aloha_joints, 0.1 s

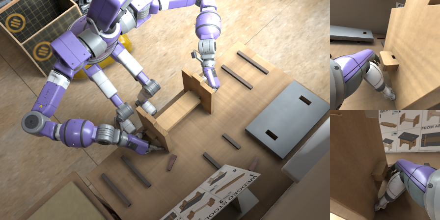R joints 94 73 -66 116 -102 33 -122, 545 -171 24, 1 69 -73, 100 -2 0, 69, tips 14 -11 123, 15 104 124, 6 44 74, -10 40 66. L joints 106 67 -79 116 69 -32 70, 551 121 24, -1 -69 -72, -100 1 0, 69, tips 14 10 123, 14 -104 124, 6 -44 74, -10 -40 66. Torso joints 243. Base. Camera 1064 -391 1332, -40 24 -89, 69 72 -12
[1.856, 1.161, -1.387, 2.033, 1.201, -0.550, 1.220, 0.72, 0.014, 0.010, 0.123, 0.014, -0.104, 0.124, 0.006, -0.044, 0.074, -0.010, -0.040, 0.066, 1.644, 1.269, -1.148, 2.023, -1.780, 0.572, -2.132, 0.72, 0.014, -0.011, 0.123, 0.015, 0.104, 0.124, 0.006, 0.044, 0.074, -0.010, 0.040, 0.066, 0.243, 0.000, 0.000, 0.000]

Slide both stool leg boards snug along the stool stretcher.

[1.852, 1.146, -1.381, 2.039, 1.170, -0.561, 1.253, 0.72, 0.016, 0.010, 0.123, 0.015, -0.105, 0.124, 0.006, -0.044, 0.074, -0.010, -0.040, 0.066, 1.641, 1.249, -1.146, 2.030, -1.811, 0.574, -2.096, 0.72, 0.016, -0.010, 0.123, 0.016, 0.104, 0.124, 0.006, 0.044, 0.074, -0.010, 0.040, 0.066, 0.243, 0.000, 0.000, 0.000]
